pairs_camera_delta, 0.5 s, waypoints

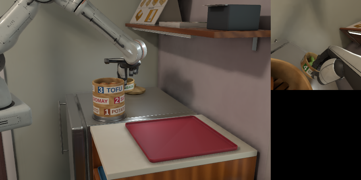R -61 -29 1386, -6 81 58, -15 -58 80, 2, tips 21 56 176, 34 79 178, 9 80 177, -14 60 80, -31 59 73. Base. Camera 440, 0 -97 -26

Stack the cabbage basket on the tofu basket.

position x=-37 y=-90 z=-122 rotation rx=+0.2 ry=+17.9 rz=+5.1 grip=-2 thumb thumb_x=+2 thumb_y=+24 thumb_z=-9 index index_x=-3 index_y=-14 index_z=-5 middle middle_x=-1 middle_y=-11 middle_z=-6 ring ring_x=+0 ring_y=+0 ring_z=+0 little little_x=+1 little_y=+0 little_z=+0 | base forward=+0 left=+0 turn_left=+0.0
